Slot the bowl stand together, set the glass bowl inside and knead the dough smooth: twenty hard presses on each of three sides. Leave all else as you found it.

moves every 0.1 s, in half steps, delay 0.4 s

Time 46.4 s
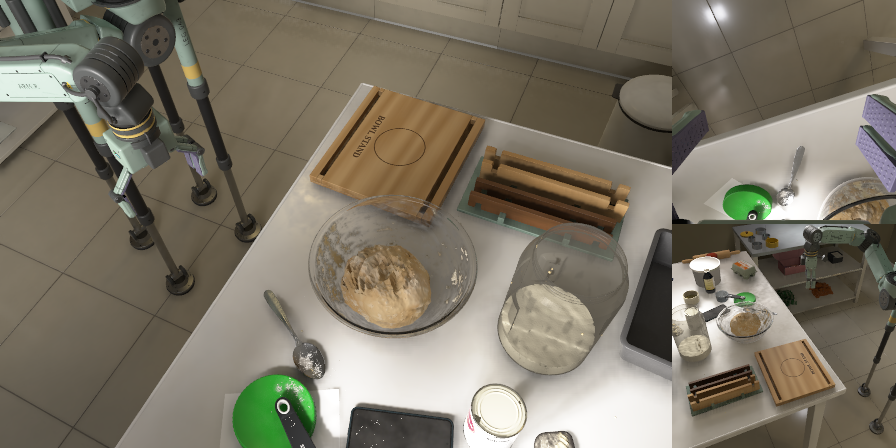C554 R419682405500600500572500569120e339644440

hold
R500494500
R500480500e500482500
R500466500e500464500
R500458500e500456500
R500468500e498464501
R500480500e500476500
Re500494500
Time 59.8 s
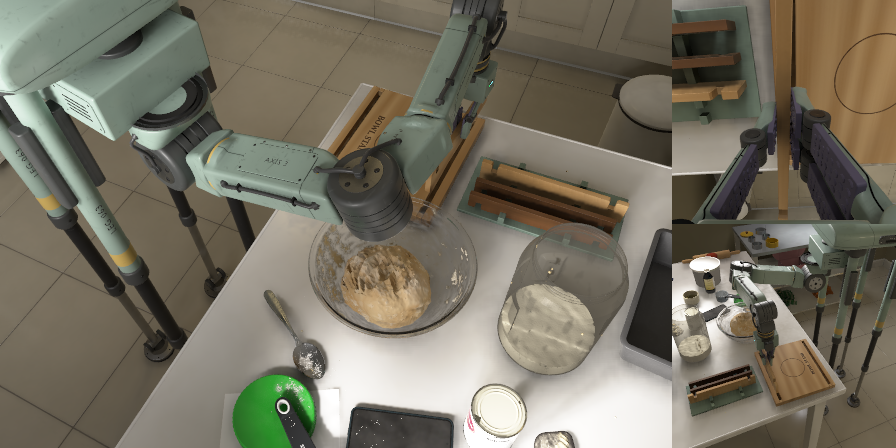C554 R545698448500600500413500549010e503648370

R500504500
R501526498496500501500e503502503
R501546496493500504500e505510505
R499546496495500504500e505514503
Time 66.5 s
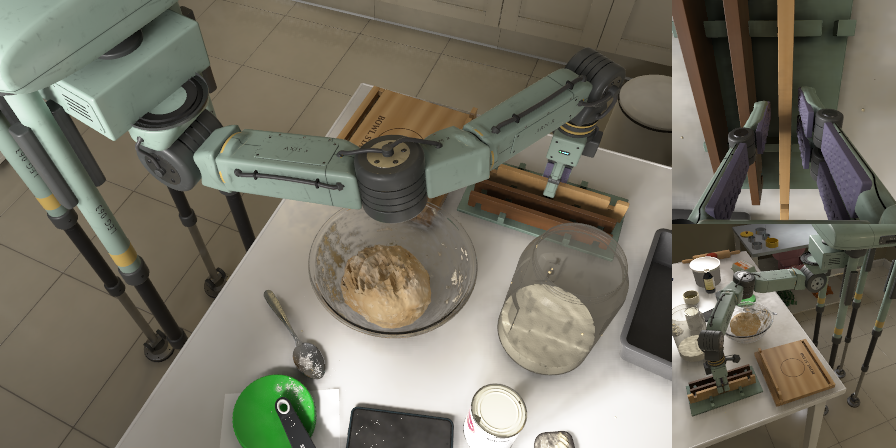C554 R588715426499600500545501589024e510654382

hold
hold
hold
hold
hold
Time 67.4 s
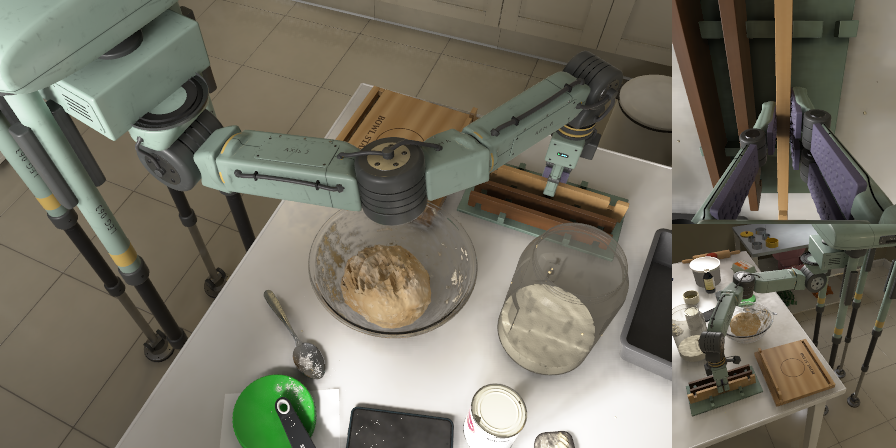C554 R588715427500600500545500589010e510655381

R500470500
R500438500
R500416500e495456512
R495418504500498500500e493454510
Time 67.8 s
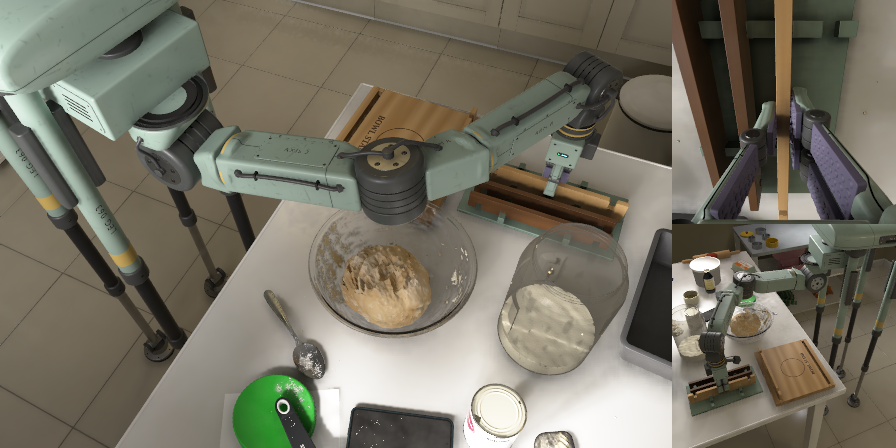C554 R588715427500600500545500589010e510655381

R468440517500488500500e487466489
R438470532500476500500e481478468
R424492538500466500500e478488460
R422498541501462502500e480490466
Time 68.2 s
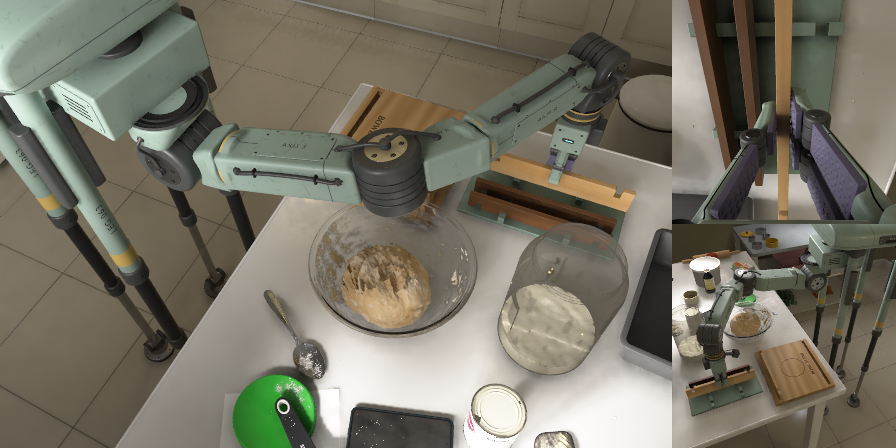C554 R588705426500600500545500589010e510650383

R424502540501462502500e484494473
R424500540501462502500e485494477
R424500538501462502500e486496481
R424500540501462502500e489498484
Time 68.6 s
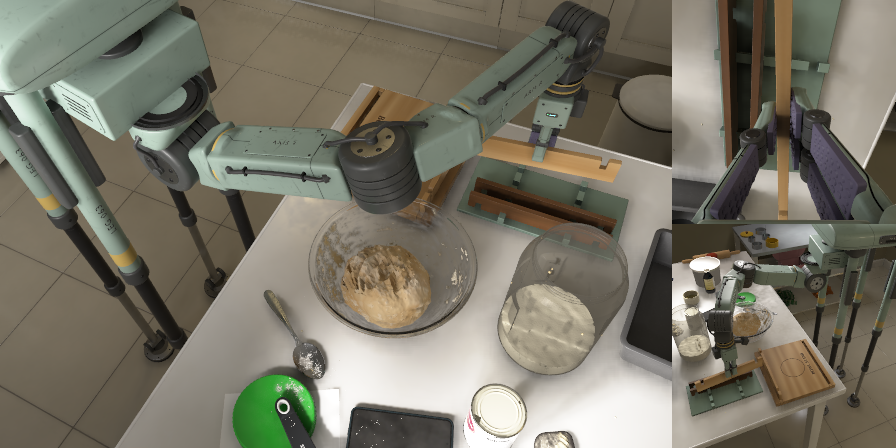C554 R577696432501600499531500595010e506644377

R424502540501462502500e492500488
R424500540501462502500e496500493
R422500541501462502500e497498497
R424500538501462502500
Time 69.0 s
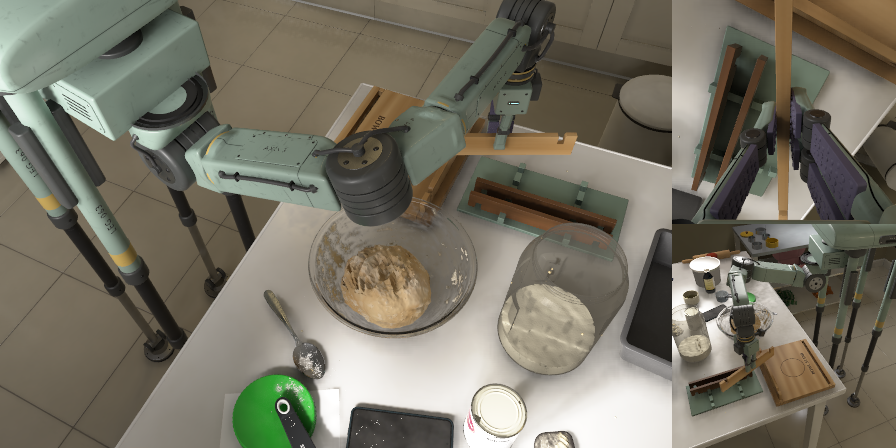C554 R561696441501600500503500600010e502642372

R425500538501462502500
R424500540501462502500
R422500541501462502500e508500514
R424500540501462502500e506492515
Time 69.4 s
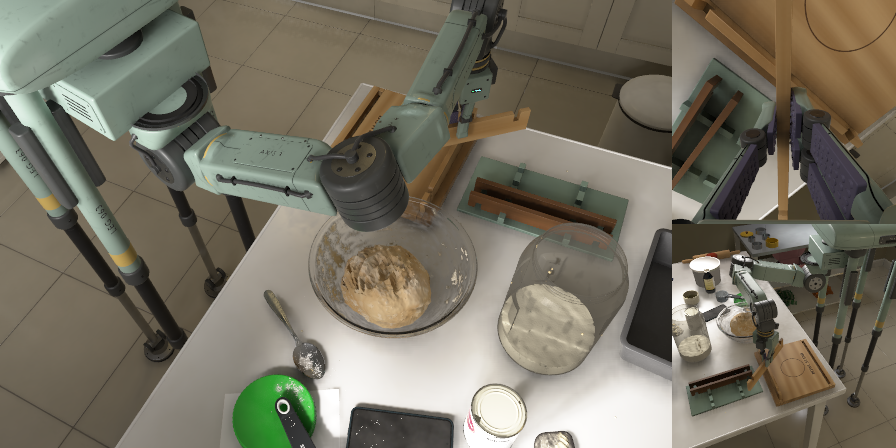C554 R544696449501600500474500597010e501642370

R426500540500462500500
R424500540500462500500
R426500540501464502500
R424500540501462502500
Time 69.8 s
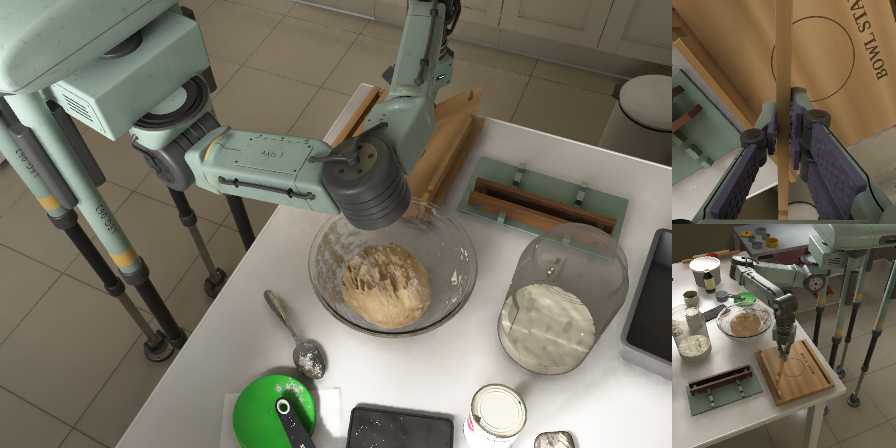C554 R528696458500600500448500585010e502642371

R426506540501462502500e519500536
R433516536501466502500e517500537
R453534524500478500500
R473546514
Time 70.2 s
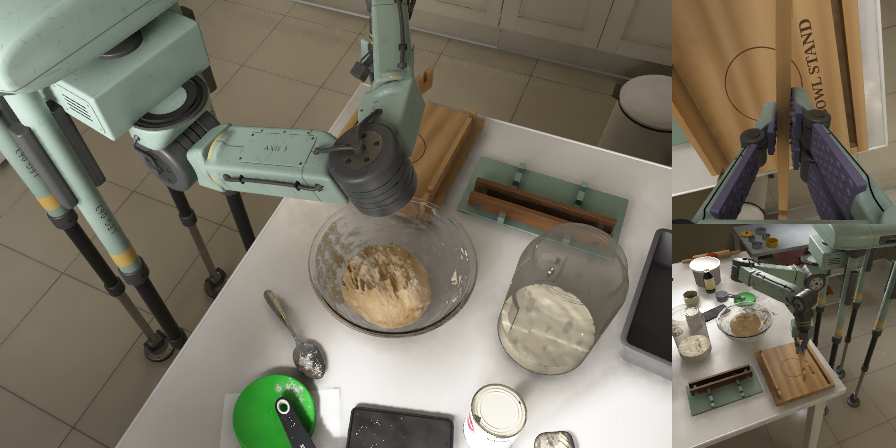C554 R511696466501600500426500568010e504642376

R489532505
hold
hold
R500498500
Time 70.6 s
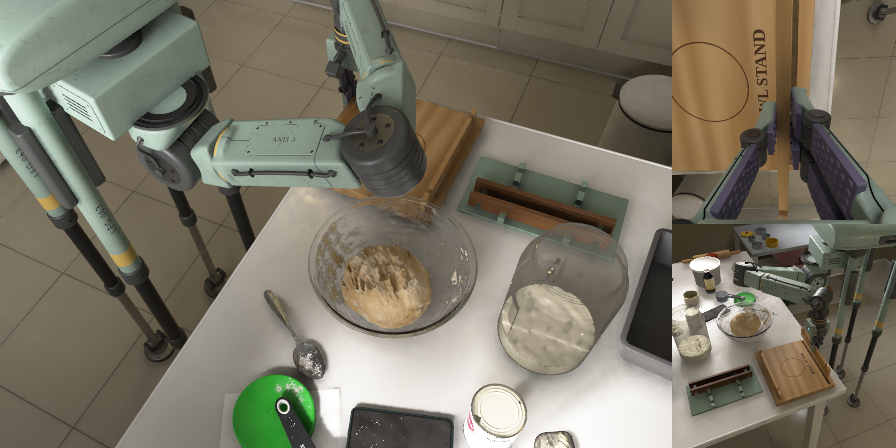C554 R497700473501600500412501548010e508643384

R500500500
R498510501495500504500
R496518499493500504500
R498522499495500504500
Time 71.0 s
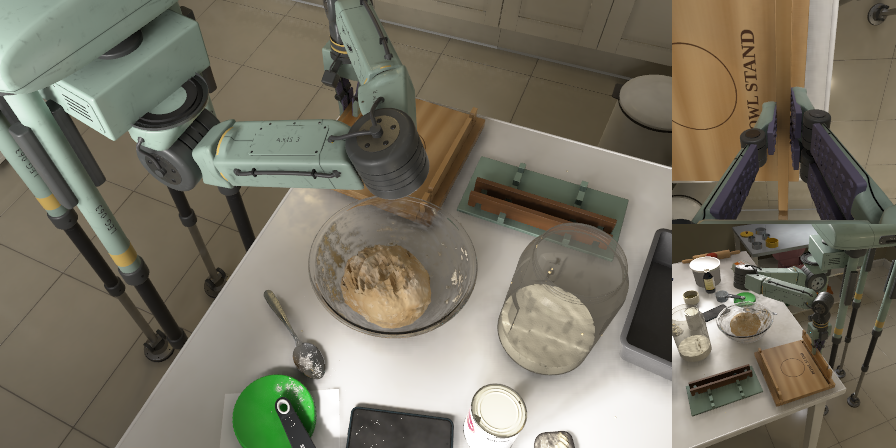C554 R496705474500600500412500547010e509645384

R500520500
R500516500
R500510500
R504504499
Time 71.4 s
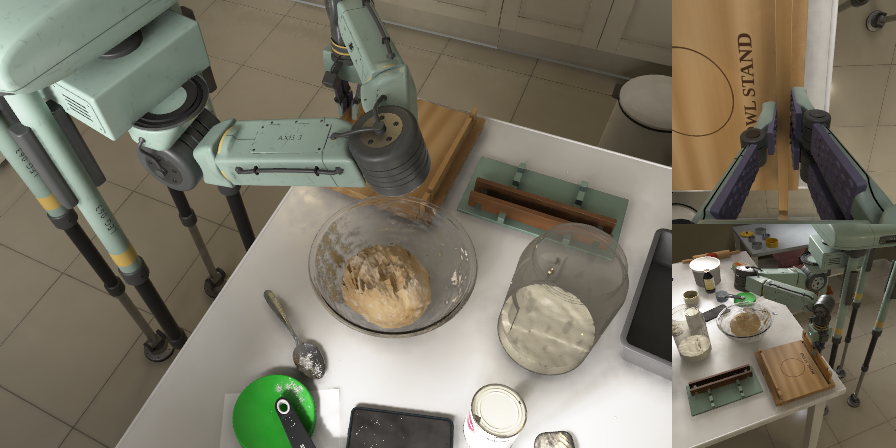C554 R495707474498600497412500547010e510645386

R508504498
R505506503498500501500
R502508508
R502512506501500498500
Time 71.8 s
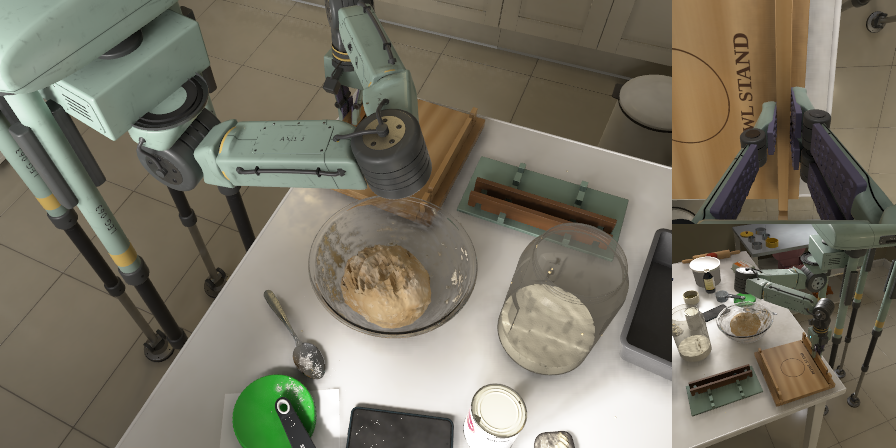C554 R495710474498600497412500547010e510647387

R501516502
R499522498505500496500
R499526496506500498500e496508487
R499514498504500499500e497502488
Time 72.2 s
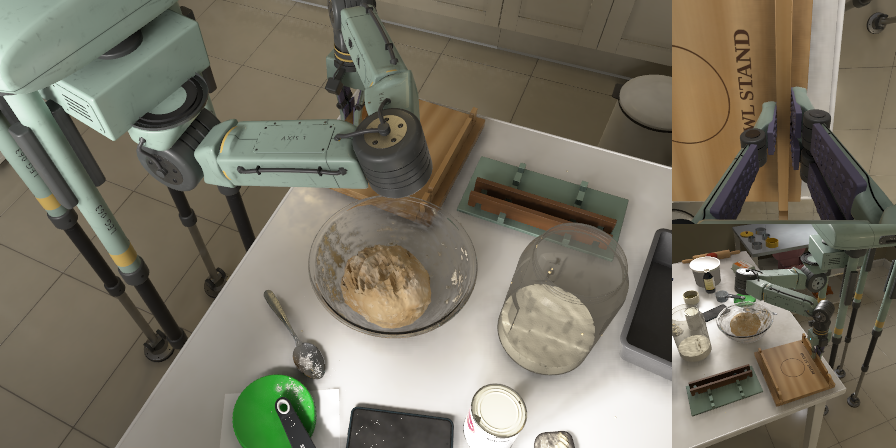C554 R496712475498600496412500547010e511648387

R499502498
R499500498
hold
hold
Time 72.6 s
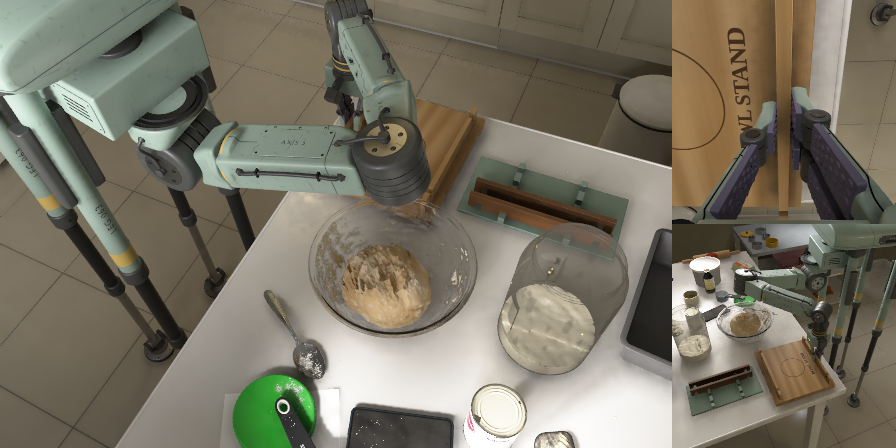C554 R496715474500600500412500547010e511649385

hold
R500500500500500500514
hold
hold
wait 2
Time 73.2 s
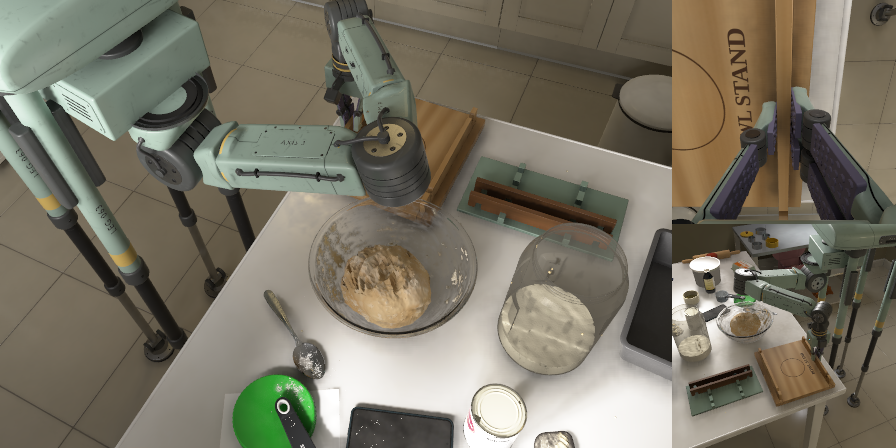C554 R496715474500600500412500547010e510649385

hold
R500484500
R500456500
R510442493500504500500
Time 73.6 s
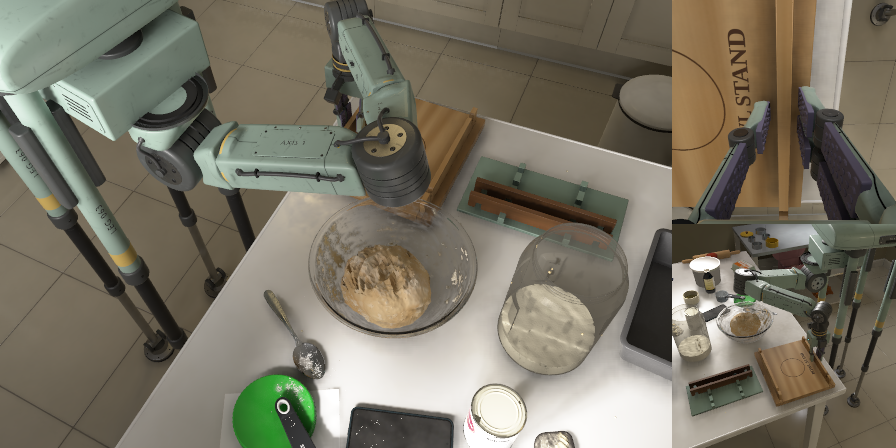C554 R496715474500600500412500547024e510649385

R528446482500512500500
R545462469500526500500
R563482457500540500500e475488455
R570496453500548500500e473488456
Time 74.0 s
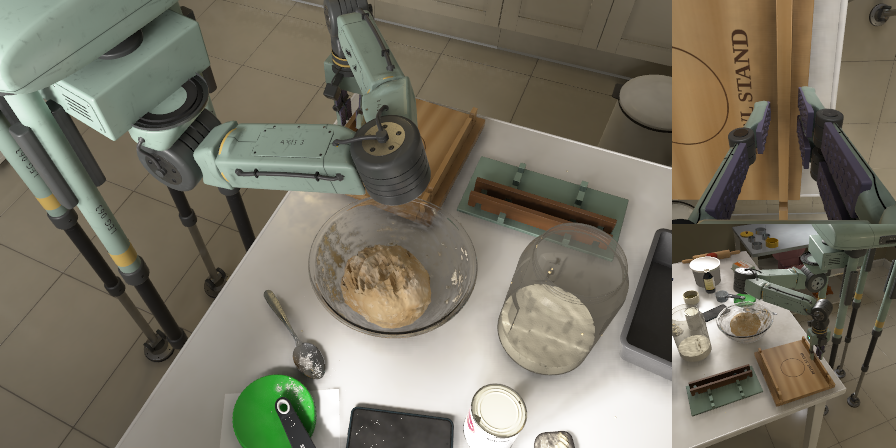C554 R496710474500600500412500547024e510647385

R575500450500554500500
R571500451500554500500
R573500450499552498500
R571500451499552498500e480492474
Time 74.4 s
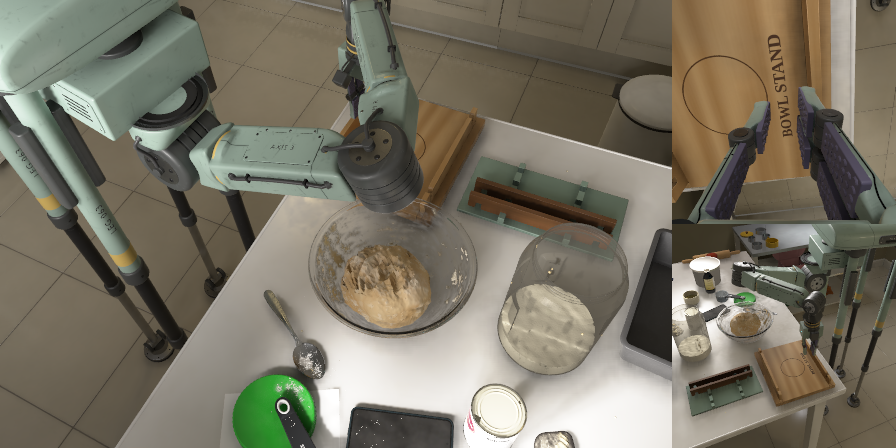C554 R505702468500600500422500563024e506644377

R573500450500552500500e482490480
R573500450498552501500e485490483
R571500451498552499500
R571500451499552498500
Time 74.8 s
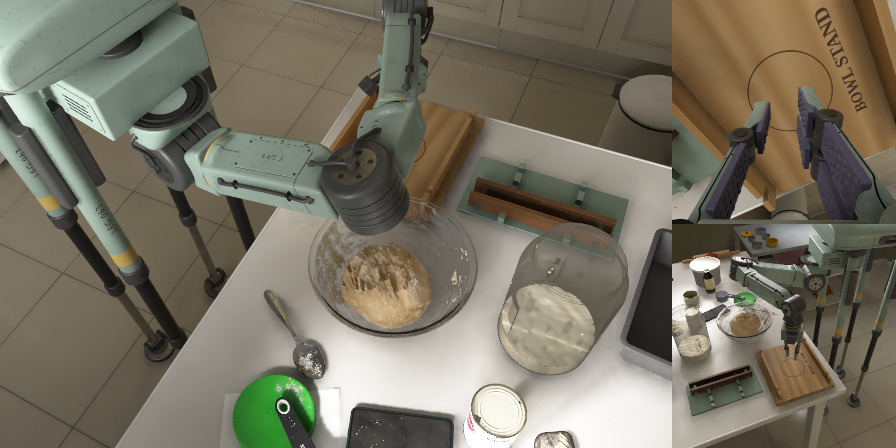C554 R521702457500600500453499588024e501644369

R573500450499552498500
R571502451499552498500e498496499
R573502450499552498500e498494501
R565502457499544498500e504500505
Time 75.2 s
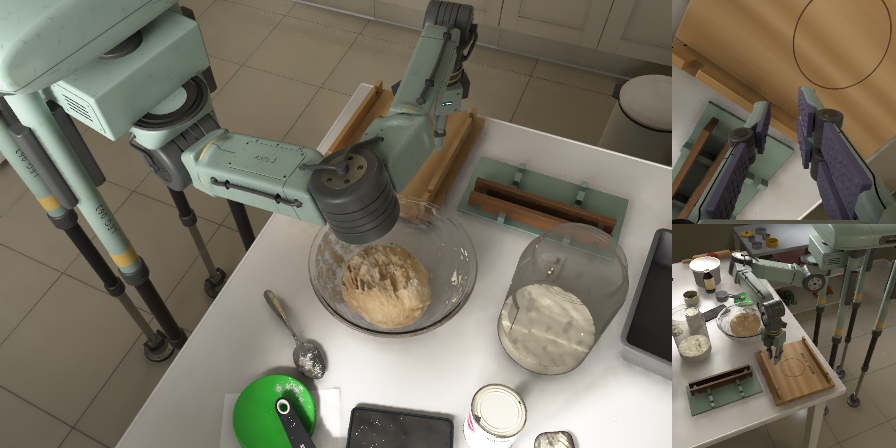C554 R537702446499600500491500600024e498642365

R554506464500532500500e505506505
R535510476500518500500
R516506489
hold
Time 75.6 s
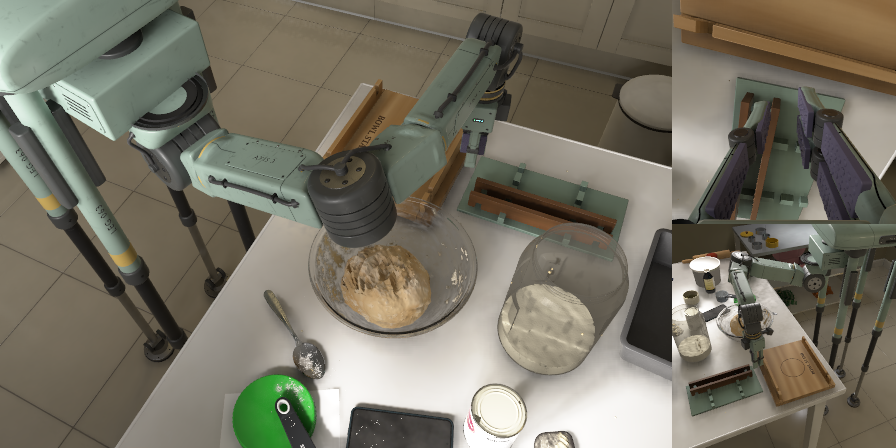C554 R553702435500600500530500595024e497642364

hold
hold
hold
hold
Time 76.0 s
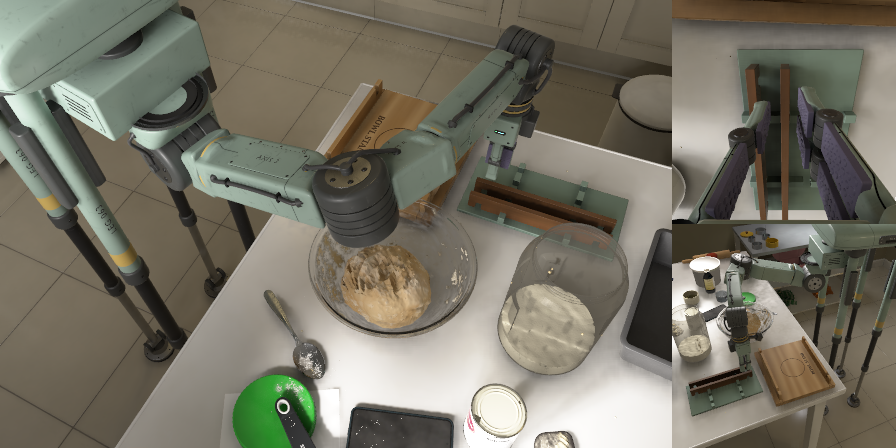C554 R561704430499600500545500589024e498643365

R499498502
hold
hold
hold
R524508489
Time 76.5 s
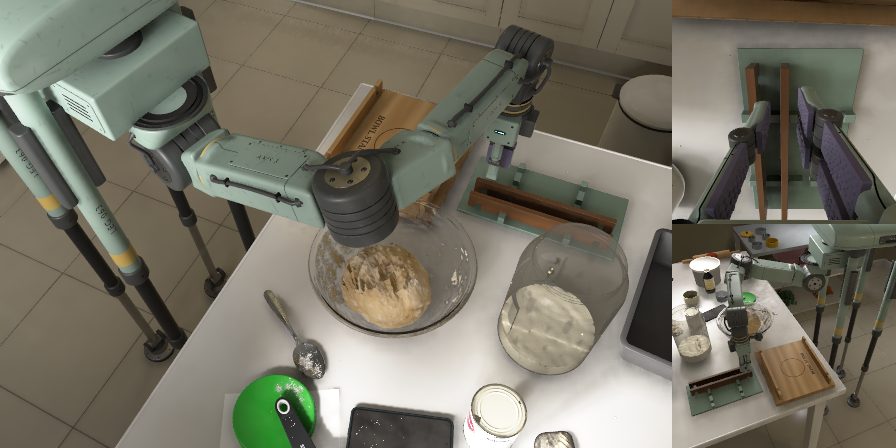C554 R561704430500600500545500589024e498643365

R547514476
R564520467e518516518
R573522463
R571526465
R560530470
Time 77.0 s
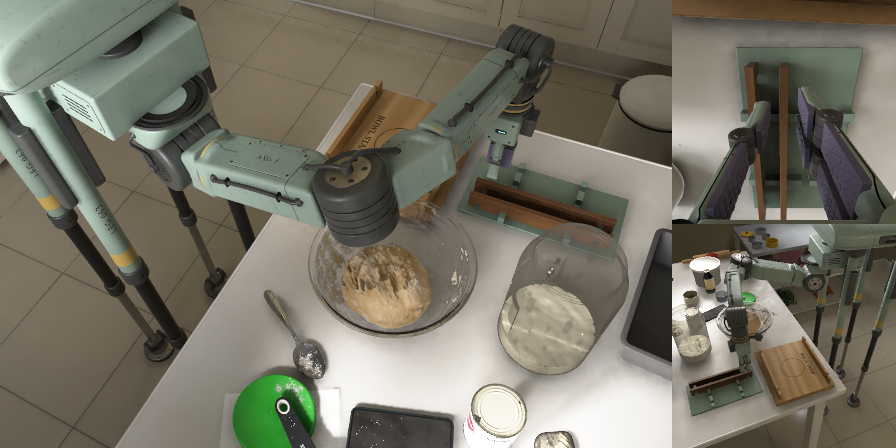C554 R563704429500600500544500590024e499644366

R540532480
R522536490
R510538497e502512501
R504536499
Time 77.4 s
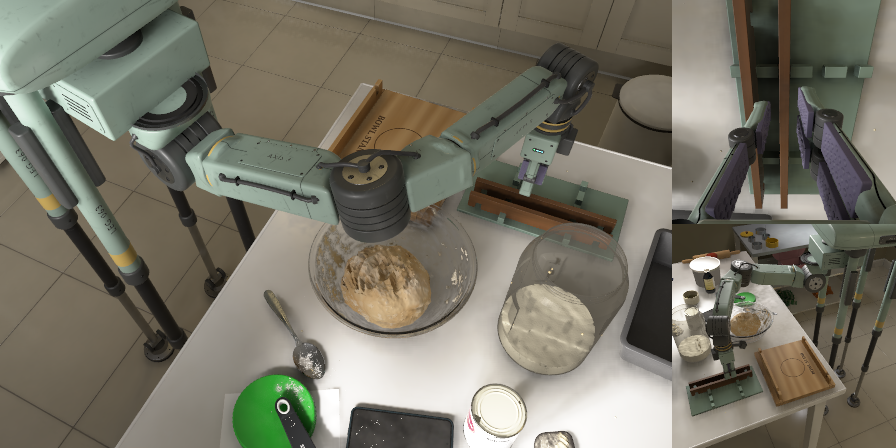C554 R577709422499600500545500589024e503649371

R500520500
hold
hold
R500498500500500500476
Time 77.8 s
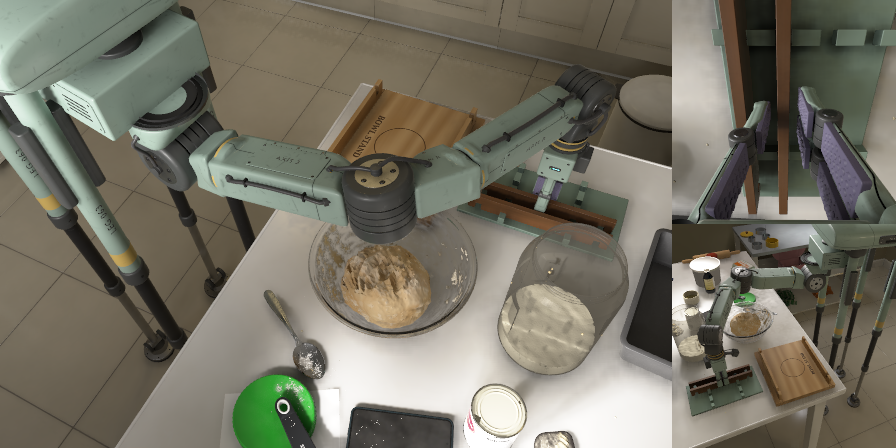C554 R583716419499600500545500590024e506654373

hold
R500500500
hold
hold
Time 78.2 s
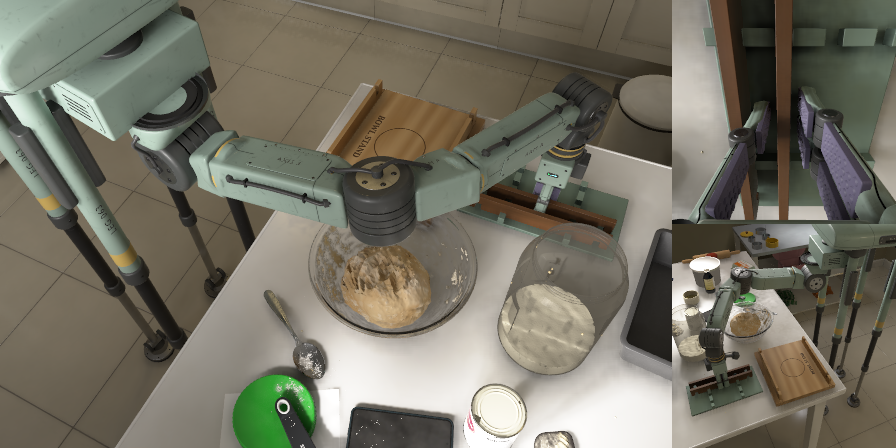C554 R583719419500600500545500590024e506655373

hold
hold
hold
hold
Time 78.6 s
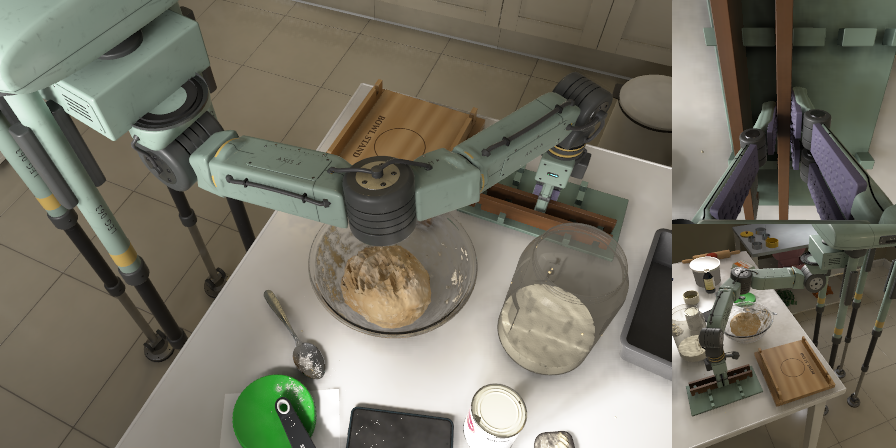C554 R583719419500600500545500590010e506655373

hold
R500470500
R500438500
R500416500
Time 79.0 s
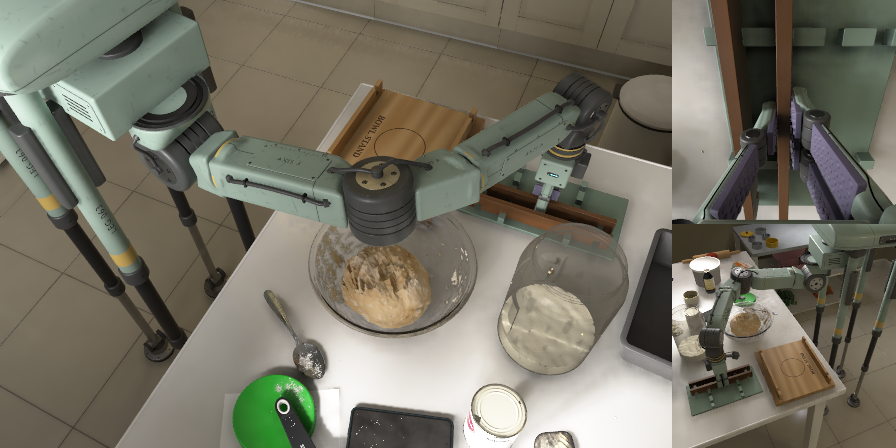C554 R583719419500600500545500590010e506655373

R497414505e495454512
R478426527
R459448553
R445474572
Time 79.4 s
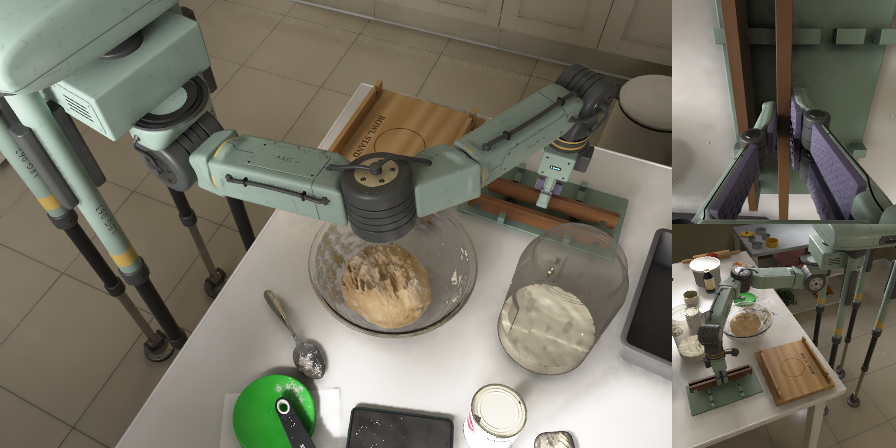C554 R583712419500600500545500590010e506652373

R440492581500502500500e495480505
R437500584e499482511
R435500585e502486514
R437500584e505490517
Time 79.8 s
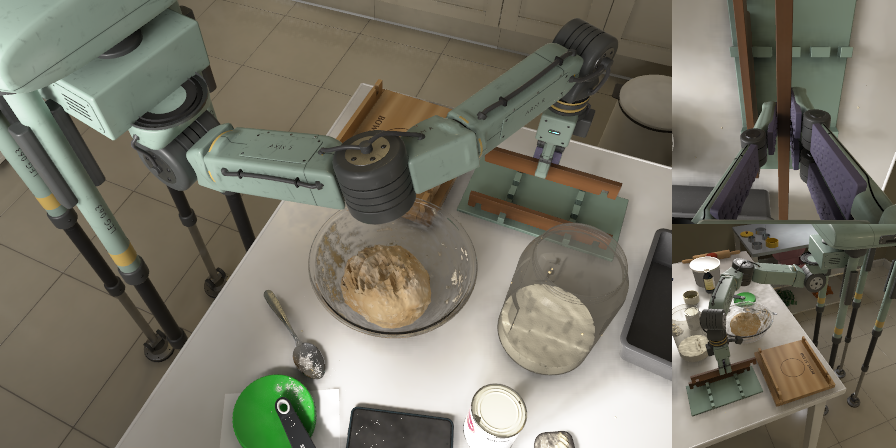C554 R579697425500600500545500590010e504644374

R434500589e510488526
R435500587501502502500e511488532
R437500584e514494535
R435500585e521516538
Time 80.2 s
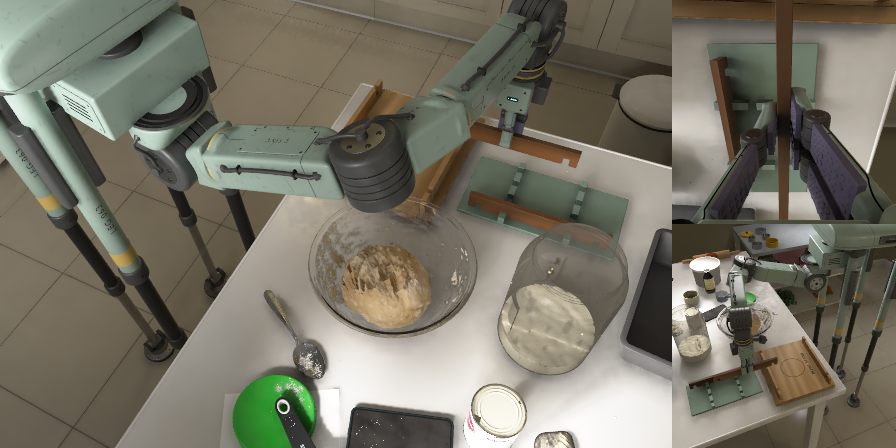C554 R565696443501600499545500589010e504640376

R437500584500502500500e522518540
R435502587e520506548
R438504582e515496552
R451518564e511502540
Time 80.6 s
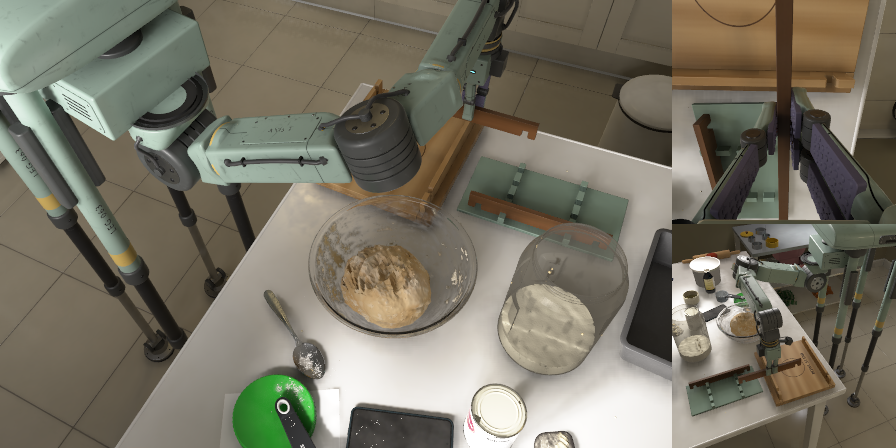C554 R551696462500600500546500589010e506638383

R470530540
R486522518
R496508507
R500500500
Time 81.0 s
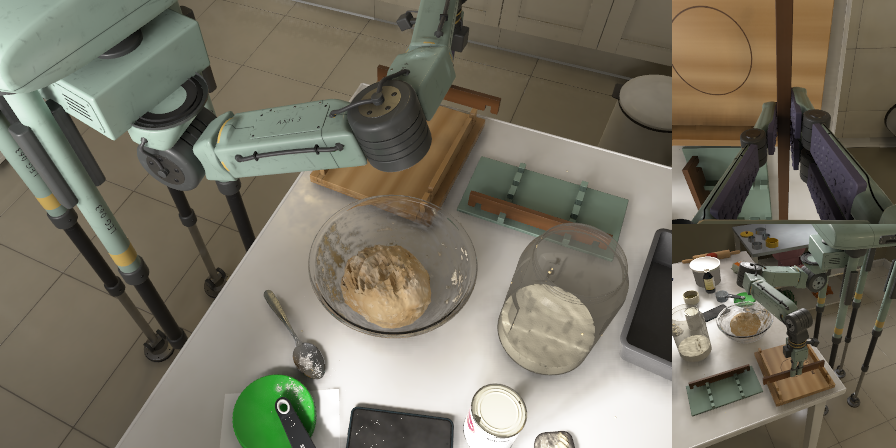C554 R537697480500600499547501588010e510639394

hold
hold
hold
R500510500500502500500
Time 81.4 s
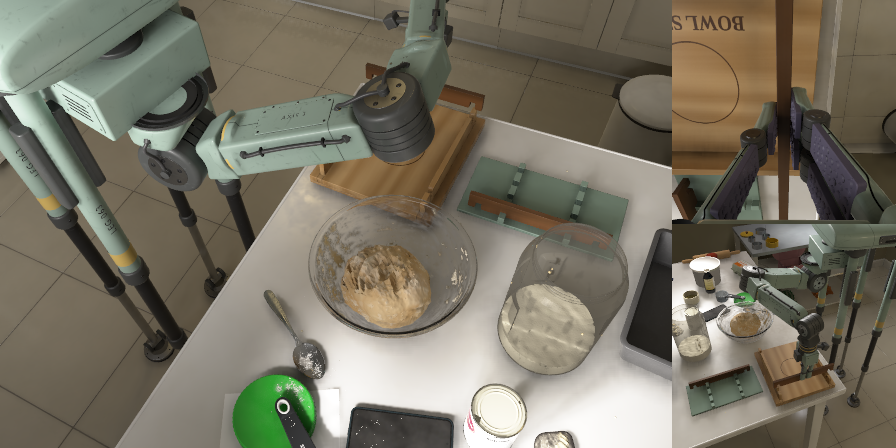C554 R533701485500600499547500588010e512641398

R499520498
R501522498
R502518499
R500516500
R498516501
R498518501
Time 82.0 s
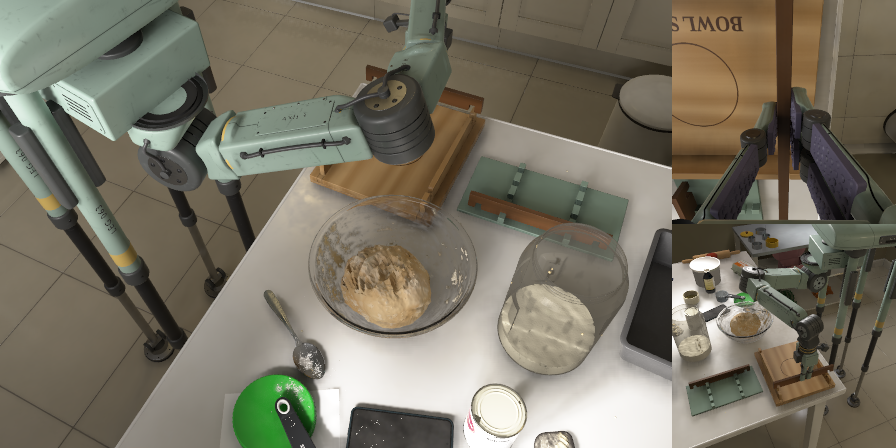C554 R532703485500600500548500588010e512642397

R499520502
R499520502
R500518500
R503510497e499500496
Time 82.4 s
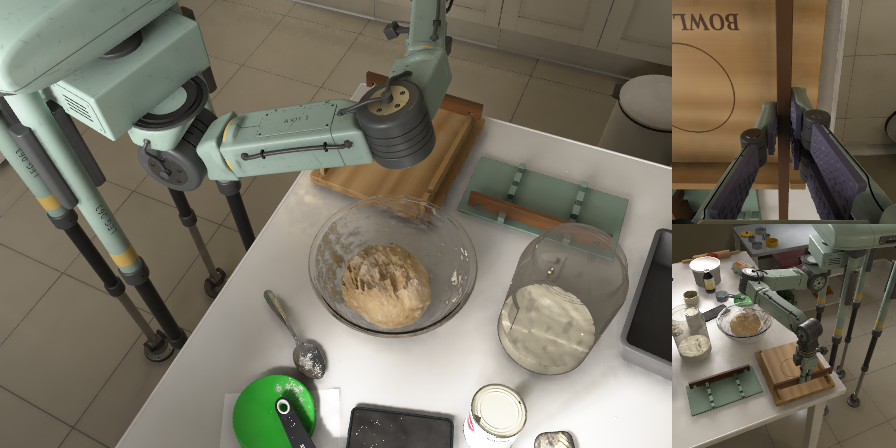C554 R533707485500600500548500588010e513644397

R507506496e499498496
R507510496e501504496
R505516496e501508496
R501524498e501510498
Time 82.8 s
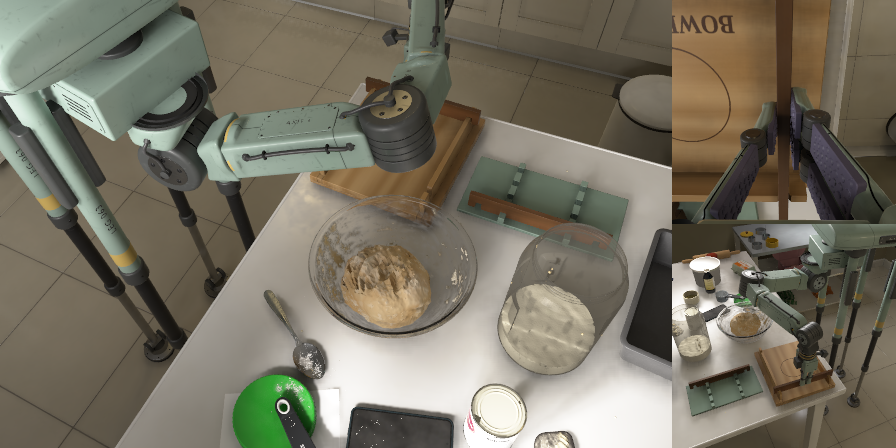C554 R532711485500600499548500588010e513646397

R499526498
R500516500
R500502500
hold
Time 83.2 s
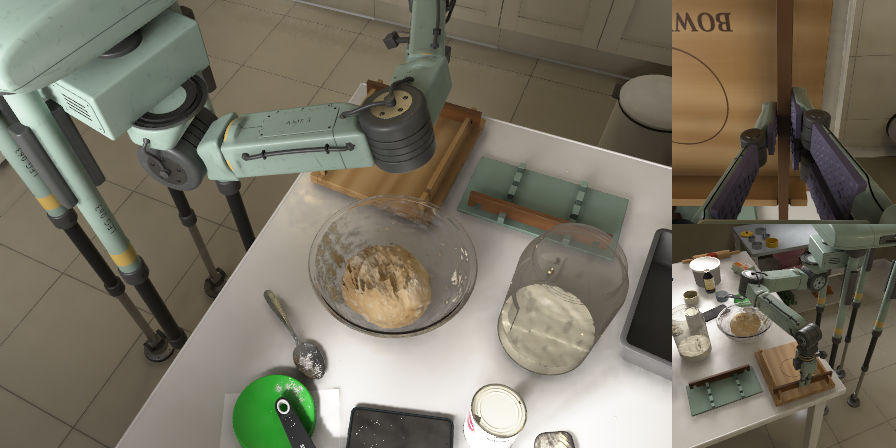C554 R533712485500600500548500588010e513646397

hold
R500502500499500498515
hold
hold
R500498500
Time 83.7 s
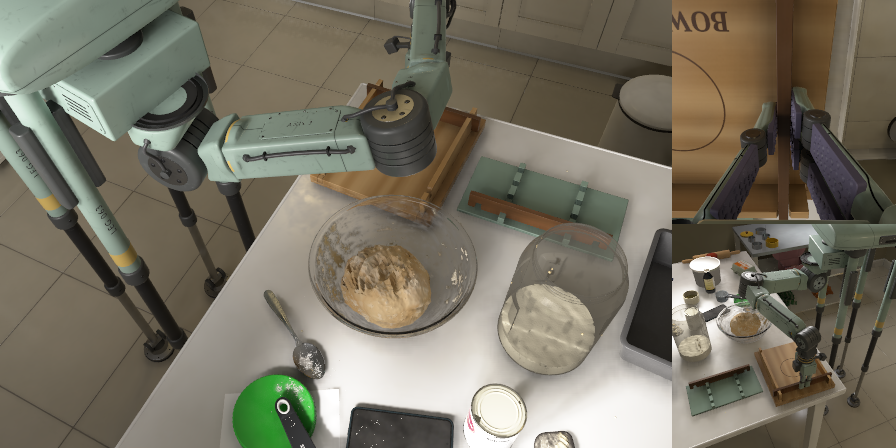C554 R533715485499600500548500588010e514648397

hold
hold
R500486500
R500460500
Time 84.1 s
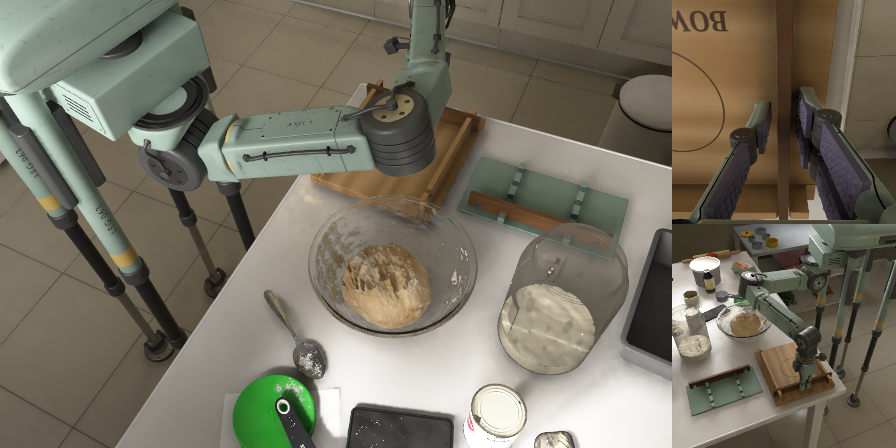C554 R533715485500600500548500588025e514647397

R496452493
R488462479
R487490475e491490476
R494516485e496498485
